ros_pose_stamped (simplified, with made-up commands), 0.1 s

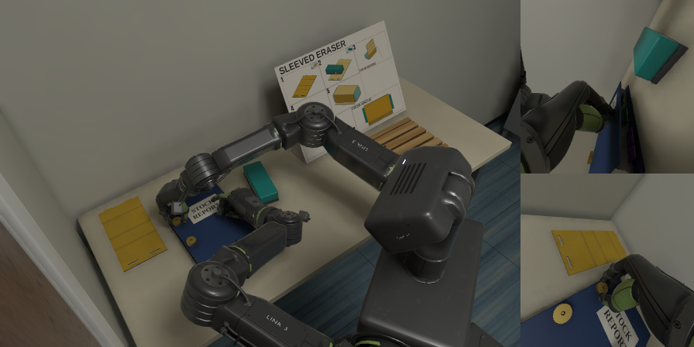R 624 -58 846, -1 1 -100, 100 8 -1, 14, tips 14 31 124, 24 63 126, 6 58 125, -11 43 56, -22 42 51. L 509 -130 841, 70 12 -70, -62 59 -52, 0, tips 12 -46 122, 21 -51 126, 4 -51 127, -12 -47 122, -28 -85 109. Base. Camera 60 478 1748, 34 -61 -72, -90 -42 -7
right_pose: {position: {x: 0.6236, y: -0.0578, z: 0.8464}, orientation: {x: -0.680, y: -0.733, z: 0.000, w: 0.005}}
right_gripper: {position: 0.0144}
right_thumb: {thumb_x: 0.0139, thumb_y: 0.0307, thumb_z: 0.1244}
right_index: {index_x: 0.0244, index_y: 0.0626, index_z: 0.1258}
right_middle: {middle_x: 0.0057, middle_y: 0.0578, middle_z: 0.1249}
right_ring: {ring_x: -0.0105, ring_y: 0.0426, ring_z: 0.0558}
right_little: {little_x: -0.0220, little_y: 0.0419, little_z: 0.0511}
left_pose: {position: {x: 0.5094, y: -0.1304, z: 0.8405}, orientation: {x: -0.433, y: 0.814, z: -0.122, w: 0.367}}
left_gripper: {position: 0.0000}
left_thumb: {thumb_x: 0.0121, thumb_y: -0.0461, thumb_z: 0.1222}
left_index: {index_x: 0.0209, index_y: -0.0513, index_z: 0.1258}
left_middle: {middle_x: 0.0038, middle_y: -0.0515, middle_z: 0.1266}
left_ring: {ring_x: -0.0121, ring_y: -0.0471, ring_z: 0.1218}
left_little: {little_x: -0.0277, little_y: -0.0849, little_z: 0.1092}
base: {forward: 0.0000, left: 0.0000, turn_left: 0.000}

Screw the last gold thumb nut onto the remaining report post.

right_pose: {position: {x: 0.6243, y: -0.0575, z: 0.8468}, orientation: {x: -0.683, y: -0.730, z: 0.000, w: 0.006}}
right_gripper: {position: 0.0006}
right_thumb: {thumb_x: 0.0218, thumb_y: 0.0558, thumb_z: 0.1154}
right_index: {index_x: 0.0214, index_y: 0.0466, index_z: 0.1204}
right_middle: {middle_x: 0.0057, middle_y: 0.0503, middle_z: 0.1214}
right_ring: {ring_x: -0.0108, ring_y: 0.0428, ring_z: 0.0554}
right_little: {little_x: -0.0213, little_y: 0.0411, little_z: 0.0518}
left_pose: {position: {x: 0.5093, y: -0.1288, z: 0.8302}, orientation: {x: -0.432, y: 0.818, z: -0.114, w: 0.362}}
left_gripper: {position: 0.0003}
left_thumb: {thumb_x: 0.0150, thumb_y: -0.0468, thumb_z: 0.1221}
left_index: {index_x: 0.0204, index_y: -0.0430, index_z: 0.1231}
left_middle: {middle_x: 0.0045, middle_y: -0.0470, middle_z: 0.1240}
base: {forward: -0.0001, left: 0.0000, turn_left: 0.000}
